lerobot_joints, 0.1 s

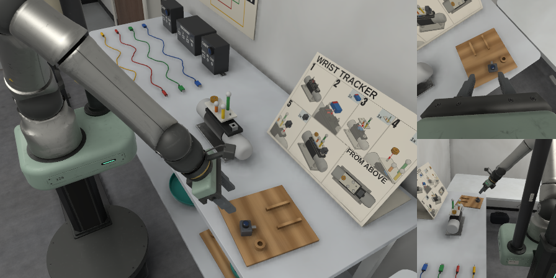R joints 1 29 37 119 14 10 -46, 474 328 121, 23 50 -83, 88 -48 -4, 52. Torso joints 472. Base. Camera 902 42 776, -65 35 -68, 47 88 0
{"j1.pos": 1.3, "j2.pos": 29.3, "j3.pos": 37.0, "j4.pos": 118.6, "j5.pos": 14.4, "j6.pos": 10.0, "j7.pos": -46.2, "grip.pos": 48, "t1.pos": 472.1, "forward.pos": 0.0, "left.pos": 0.0, "turn_left.pos": 0.0}

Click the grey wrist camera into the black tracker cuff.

{"j1.pos": 2.7, "j2.pos": 36.3, "j3.pos": 37.4, "j4.pos": 116.7, "j5.pos": 10.9, "j6.pos": 6.1, "j7.pos": -50.7, "grip.pos": 48, "t1.pos": 472.1, "forward.pos": 0.0, "left.pos": 0.0, "turn_left.pos": 0.0}
